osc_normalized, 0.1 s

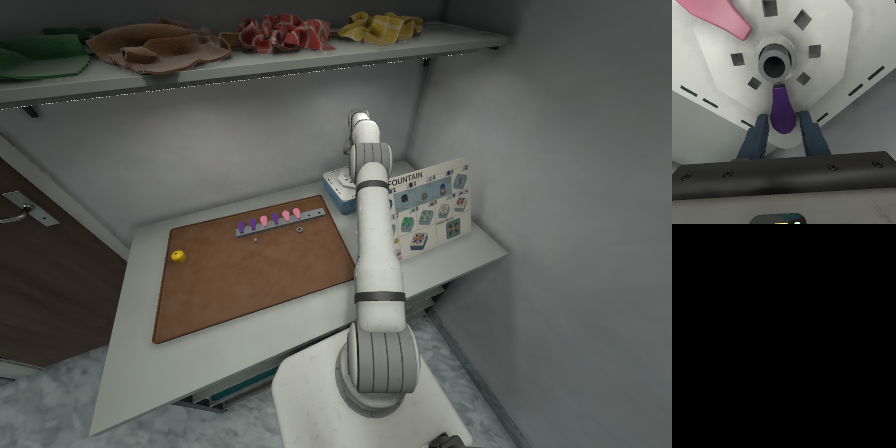R 764 -334 118, 13 -12 -99, 68 74 0, 35. Base. Camera -4 117 706, 61 -28 -74, -41 -91 0

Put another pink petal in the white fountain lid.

[-0.003, 0.008, 0.077, 0.000, 0.000, 0.000, 0.37, 0.000, 0.000, 0.000]
